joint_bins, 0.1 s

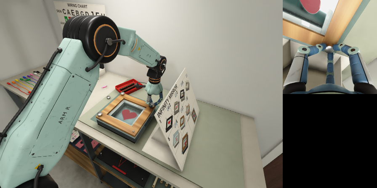R joints 39 35 83 6 56 -3, 428 -364 937, -1 -1 -100, 78 -63 0, 20, tips 0 -20 145, 14 10 145, -14 10 146. Torso joints 255. Base. Camera -141 -247 1445, 79 -7 -61, -7 -100 3

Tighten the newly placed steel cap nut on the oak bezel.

128 128 128 128 128 172 9 128 128 128 128 128 128 128 128 128 128 128 128 128
